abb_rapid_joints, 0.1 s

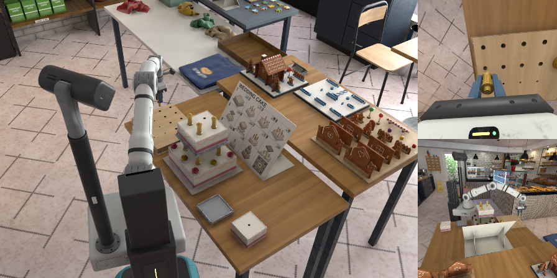R joints 14 57 55 0 67 57, 754 -173 115, 1 -1 -100, -95 -32 0, 23. Torso joints 495. Base. Camera -964 11 1330, 73 -19 -66, -25 -97 1
MoveAbsJ [13.9,57.3,55.3,-0.4,66.9,57.5], vmax, fine, tool0;
g_MoveTo 22.6;
Set_torso [495.2];
Set_base [0.0,0.0,0.0];

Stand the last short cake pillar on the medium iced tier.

MoveAbsJ [15.5,50.1,61.9,-0.4,67.6,55.9], vmax, fine, tool0;
g_MoveTo 0.0;
Set_base [-0.1,0.0,0.0];
